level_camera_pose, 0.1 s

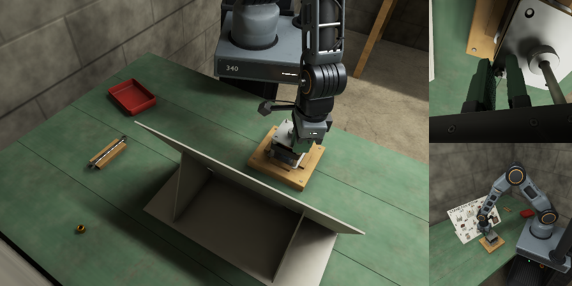R 215 553 497, 0 100 -1, 3 1 100, 16. Base. Camera 1465, 1 74 67, 100 -1 0
R554638374500600499503501600016 B500500500

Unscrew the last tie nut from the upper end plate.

R554638374500600499550501587016
